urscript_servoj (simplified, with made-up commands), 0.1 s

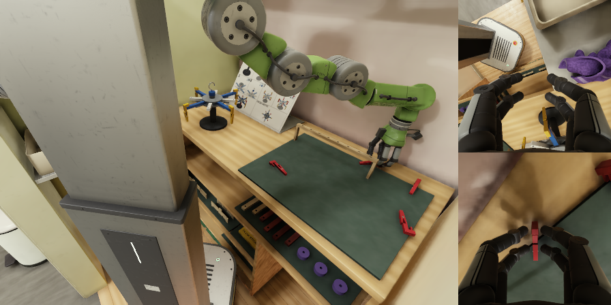R joints 67 51 17 13 150 102 -103, 309 -730 29, 0 7 -100, -100 -7 0, 19, tips 18 -18 146, 18 18 146, -18 18 146, -18 -17 146. L joints -3 -61 90 90 113 160 -41, 338 169 157, 2 -5 -100, 91 41 0, 39, tips 18 27 147, 18 -27 146, -18 -27 147, -18 27 146. Torso joints 739. Base. Camera -433 -276 558, 79 12 -60, 16 -99 0
right: servoj([1.1754, 0.8880, 0.2901, 0.2275, 2.6160, 1.7744, -1.8019])
right: rq_move(216)
right: set_thumb([0.018, -0.018, 0.146])
right: set_index([0.018, 0.018, 0.146])
right: set_middle([-0.018, 0.018, 0.146])
right: set_ring([-0.018, -0.017, 0.146])
left: servoj([-0.0530, -1.0698, 1.5733, 1.5654, 1.9731, 2.7841, -0.7242])
left: rq_move(177)
left: set_thumb([0.018, 0.027, 0.147])
left: set_index([0.018, -0.027, 0.146])
left: set_middle([-0.018, -0.027, 0.147])
left: set_ring([-0.018, 0.027, 0.146])
set_torso([0.739])
set_base([0.000, 0.000, 0.0000])

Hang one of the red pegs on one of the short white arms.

right: servoj([1.1761, 0.8912, 0.2726, 0.2335, 2.6234, 1.7582, -1.7953])
right: rq_move(215)
right: set_thumb([0.018, -0.018, 0.147])
right: set_index([0.018, 0.017, 0.146])
right: set_middle([-0.018, 0.018, 0.147])
right: set_ring([-0.018, -0.018, 0.146])
left: rq_move(176)
left: set_thumb([0.018, 0.028, 0.146])
set_base([0.000, 0.000, 0.0001])
